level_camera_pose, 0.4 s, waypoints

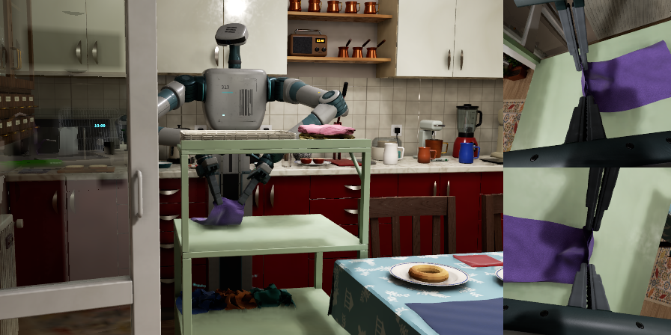R -125 395 2164, 32 91 -25, 34 -36 -87, 3. L -39 399 2198, -50 72 -48, -34 35 87, 2. Base. Camera 1301, 0 12 99, 100 -1 0
R469599791532591475534464413003 L490600800450572452466535587002 B500500500

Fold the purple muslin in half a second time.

R465600800536586465532453418001 L487601809453567443468547582000
